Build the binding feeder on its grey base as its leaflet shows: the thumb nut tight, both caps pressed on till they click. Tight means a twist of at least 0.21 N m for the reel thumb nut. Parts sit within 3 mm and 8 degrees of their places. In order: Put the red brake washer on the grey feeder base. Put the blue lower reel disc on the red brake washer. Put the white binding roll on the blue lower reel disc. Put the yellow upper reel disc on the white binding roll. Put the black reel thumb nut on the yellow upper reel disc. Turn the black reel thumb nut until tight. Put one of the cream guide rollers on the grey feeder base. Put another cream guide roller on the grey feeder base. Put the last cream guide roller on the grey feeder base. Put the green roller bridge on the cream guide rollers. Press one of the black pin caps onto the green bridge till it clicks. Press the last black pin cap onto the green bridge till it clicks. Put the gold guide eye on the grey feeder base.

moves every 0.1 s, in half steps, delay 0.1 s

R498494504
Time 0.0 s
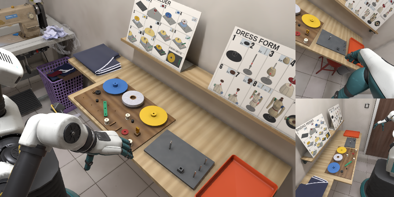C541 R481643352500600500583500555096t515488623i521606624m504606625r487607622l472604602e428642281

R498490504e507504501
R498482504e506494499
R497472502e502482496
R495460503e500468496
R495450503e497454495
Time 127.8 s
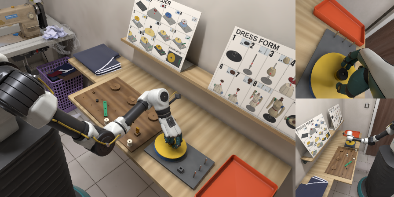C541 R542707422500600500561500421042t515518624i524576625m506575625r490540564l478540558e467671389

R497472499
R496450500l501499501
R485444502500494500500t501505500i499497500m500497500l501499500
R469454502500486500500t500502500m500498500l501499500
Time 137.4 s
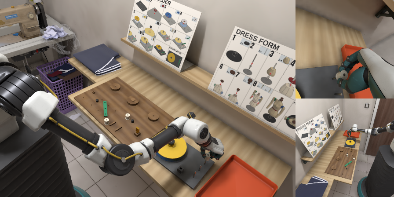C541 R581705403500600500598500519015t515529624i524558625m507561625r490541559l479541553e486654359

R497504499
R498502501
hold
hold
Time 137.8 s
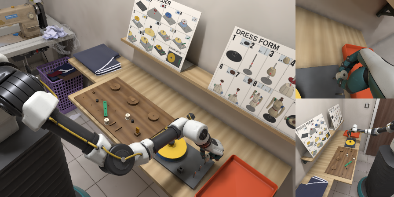C541 R581707403500600500598500519015t515529624i524558625m507561625r490541559l479541553e486655360

hold
hold
R496510498
R497524499
R496536500
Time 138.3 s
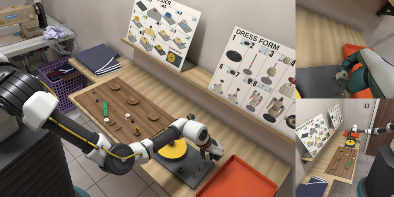C541 R581708403500600500598500519015t515529624i524559625m507561625r490541559l479541553e485655360

R497536502
R496530500
R497520499t500505499i499498499
Rt500502500i500499500m500499500
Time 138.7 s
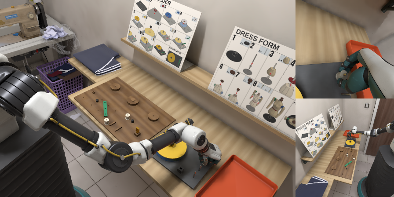C541 R581715403500600500598500519015t515529624i524559625m507561625r490541559l479541553e484657364

Rt500499500i500501500m500501500
Rt500497500i500503500m500504500
Rt500495500i500505500m500505500
Rt500492500i500512500m500509500r500500502l500499502
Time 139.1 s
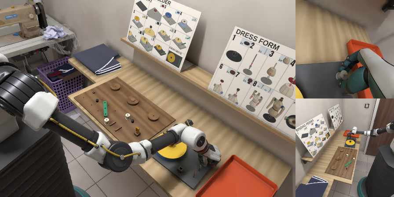C541 R581716403500600500598500519020t515527625i524561625m507564625r490541559l479541553e484658365

Rt500496500i500510500r500500504l501498503
Rm500504500l501498503
Rr500500503l501499503
R496482500r500500502l500500502
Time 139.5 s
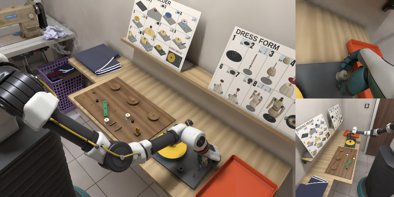C541 R581716403500600500598500519034t515522625i524571625m507571625r490541562l479538556e484658365

R496460500r500500502
R493436504r500500502l500500501
R484422512l500500501
R470430520500494500500t500498500i500502500m500502500
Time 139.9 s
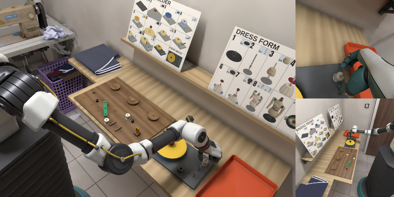C541 R581709403500600500598500519034t515522625i524572625m507571625r490541565l479538558e485656361

R457454529500484500500r500499501l500501501
R441480543500474500500
R423492558501468502500
R410498568501464502500
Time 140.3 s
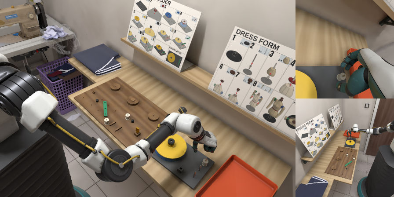C541 R572701410501600500595499530038t515520625i524573626m507573625r490540566l478539560e485654353

R403498572501464502500
R401498573500464500500
R401498573500464500500
R401498573500462500500
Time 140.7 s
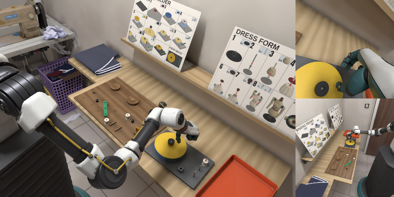C541 R554701423500600500586500551038t515520625i524574626m507573625r490540566l478539560e480658349

R402498574501462502500
R403498572501464502500
R404498573501464502500
R403498572500464500500
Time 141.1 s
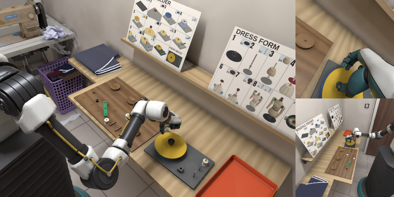C541 R535701436500600501571500571038t515520625i524574626m507573625r490540566l478539560e473665352

R402496574500464500500
R402496574500464500500
R402498574498464501500
R403498572498464501500
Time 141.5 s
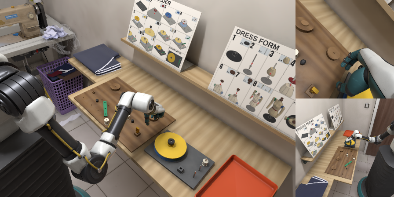C541 R519701448500600500555499584038t515520625i524574626m507573625r490540566l478539560e463675363

R401498573500462500500
R408498569500464500500
R414498563501468502500
R432508550501474502500
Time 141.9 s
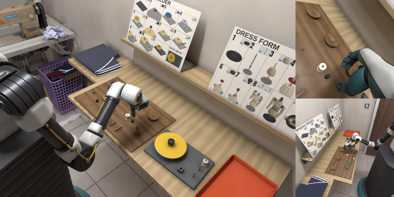C541 R498701463501600500530500595038t515520625i524574626m507573625r490540566l478539560e449681379

R451526535500482500500
R471544519500490500500
R486550508
R496540500
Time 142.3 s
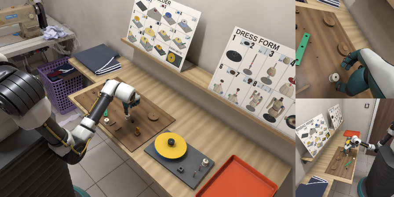C541 R490707468500600500520500598038t515520625i524574626m507573625r490540566l478539560e440683387

hold
hold
hold
R498508501
R497520499
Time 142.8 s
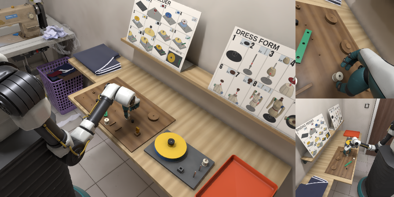C541 R490711468500600500520500598038t515520625i524574626m507573625r490540566l478539560e438683386

R497526499
R497524499t500506500i500494500m500495500
R498516501
Rt500506500i500494500m500495500
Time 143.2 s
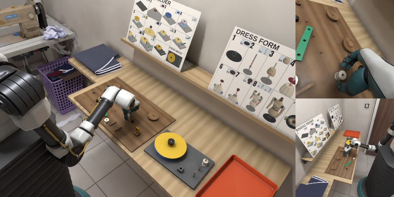C541 R490716468500600500520500598036t515521625i524572626m507572625r490540566l478539560e438684385

R498500501t500505500i500494500m500495500
Rt500505500i500494500m500495500
Rt500505500i499494500m500495500
Rt500505500i499494500m500495500
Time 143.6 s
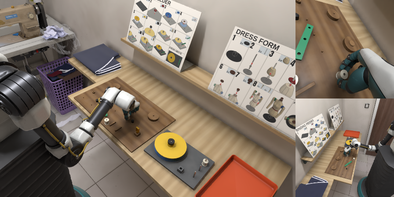C541 R490717468500600500520500598020t515529625i524564626m507565625r490540566l478539560e437684385

Rt500499500i500499500m500495500
Rt500503499i500497499m500499499
Rt501508498i499496499m500498499r500501499l501500499
R497488499t501511498i499496499r500500497l501500497
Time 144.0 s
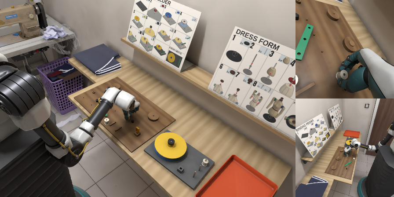C541 R490717469500600500520500598017t515529625i524561626m507561626r490540566l478539560e437684385

R499470498t501509498
R504456495t500507498r500500497l500500497
R512452489t500506498m499497498r500500497l500500498
R520462479498508501500l500500498
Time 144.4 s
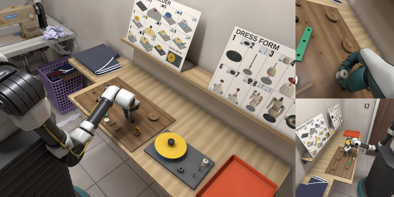C541 R490713468500600500520500598016t515531625i524562626m507562626r490540563l479539557e438684385

R530472472500520500500r500501498l500501498
R540482461500530500500m500498500
R555482448500536500500
R567480436500540500500
